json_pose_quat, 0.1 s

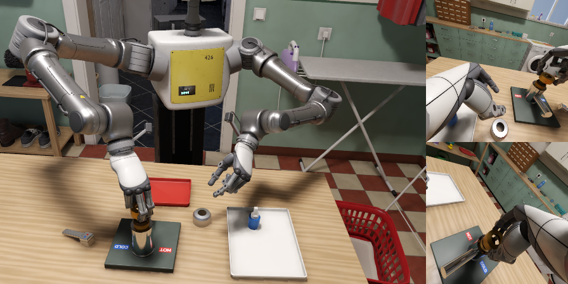R 665 -347 165, 0 0 -100, 99 13 0, 42, tips 14 21 134, 26 79 135, 7 79 135, -11 47 60. L 636 -129 153, -6 -70 -71, -100 8 0, 20, tips 14 -25 134, 16 -76 136, 7 -47 80, -11 -43 71. Base. Camera 1333 -453 773, -78 35 -52, 37 93 6
{"right": {"position": [0.665, -0.347, 0.165], "rotation": [0.000, 0.658, 0.753, -0.001], "gripper": 0.042, "thumb": [0.014, 0.021, 0.134], "index": [0.026, 0.079, 0.135], "middle": [0.007, 0.079, 0.135], "ring": [-0.011, 0.047, 0.060]}, "left": {"position": [0.636, -0.129, 0.153], "rotation": [0.281, 0.626, -0.680, 0.258], "gripper": 0.020, "thumb": [0.014, -0.025, 0.134], "index": [0.016, -0.076, 0.136], "middle": [0.007, -0.047, 0.080], "ring": [-0.011, -0.043, 0.071]}, "base": [0.000, 0.000, 0.000]}

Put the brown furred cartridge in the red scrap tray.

{"right": {"position": [0.664, -0.353, 0.197], "rotation": [-0.001, 0.660, 0.751, -0.001], "gripper": 0.027, "thumb": [0.013, 0.039, 0.130], "index": [0.025, 0.068, 0.133], "middle": [0.007, 0.069, 0.132], "ring": [-0.011, 0.046, 0.061]}, "left": {"position": [0.636, -0.131, 0.153], "thumb": [0.015, -0.026, 0.134], "middle": [0.007, -0.047, 0.081], "ring": [-0.011, -0.043, 0.072]}}
